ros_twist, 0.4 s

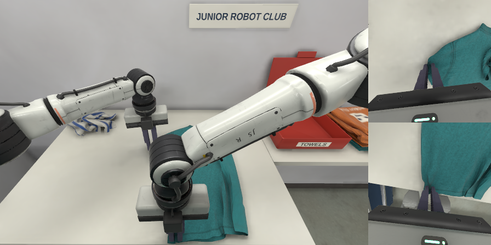R 275 20 795, -10 0 -100, 3 -100 0, 8. L 556 119 796, 0 1 -100, 17 -98 -1, 12. Base. Head 0 40. Camera 154 0 1249, 77 0 -64, 0 -100 0

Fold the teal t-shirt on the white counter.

right_twist: {linear: {x: 0.000, y: 0.000, z: 0.000}, angular: {x: 0.00, y: 0.01, z: 0.00}}
right_gripper: {position: 0.005}
left_twist: {linear: {x: -0.002, y: 0.000, z: 0.000}, angular: {x: -0.01, y: -0.02, z: 0.00}}
left_gripper: {position: 0.005}
cmd_vel: {linear: {x: 0.000, y: 0.000}, angular: {z: 0.000}}
head: {pan: 0.00, tilt: 0.00}
